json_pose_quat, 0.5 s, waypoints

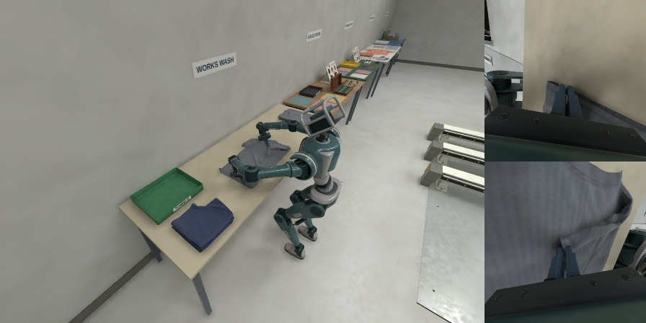R 532 -187 34, -50 -1 -87, -81 -34 47, 6. L 397 338 30, -53 0 -85, 85 0 -53, 4. Base. Camera -268 1188 1110, 49 -61 -62, -78 -62 -2
{"right": {"position": [0.532, -0.187, 0.034], "rotation": [0.152, 0.790, -0.556, -0.210], "gripper": 0.006}, "left": {"position": [0.397, 0.338, 0.030], "rotation": [0.196, -0.680, -0.678, 0.197], "gripper": 0.004}, "base": [0.000, 0.000, 0.000]}

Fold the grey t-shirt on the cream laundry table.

{"right": {"gripper": 0.030}, "left": {"position": [0.397, 0.339, 0.031], "rotation": [0.196, -0.681, -0.678, 0.196], "gripper": 0.030}}
